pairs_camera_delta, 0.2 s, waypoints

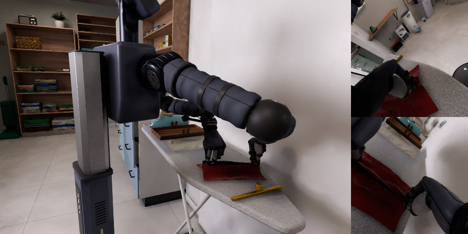R 329 186 855, -3 97 23, -18 -23 96, 0, tips 16 32 124, 21 47 124, 4 43 123, -10 43 56, -22 42 51. L 136 187 820, -3 97 22, -18 -22 96, 0, tips 15 -32 123, 24 -45 124, 5 -43 124, -10 -43 56, -22 -42 51. Base. Camera 1289, 3 -97 -23

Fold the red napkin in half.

R: position x=+1 y=-31 z=+3 rotation rx=-2.6 ry=-4.9 rz=-2.1 thumb thumb_x=+1 thumb_y=+17 thumb_z=-6 index index_x=-1 index_y=-11 index_z=-4 middle middle_x=+1 middle_y=-6 middle_z=-4 ring ring_x=+0 ring_y=+0 ring_z=+0 little little_x=+1 little_y=-1 little_z=+1 | L: position x=+1 y=-29 z=-7 rotation rx=-2.1 ry=-4.5 rz=-1.7 thumb thumb_x=+2 thumb_y=-18 thumb_z=-6 index index_x=-4 index_y=+7 index_z=-3 middle middle_x=-1 middle_y=+8 middle_z=-5 ring ring_x=+0 ring_y=+0 ring_z=+0 little little_x=+0 little_y=+0 little_z=+0
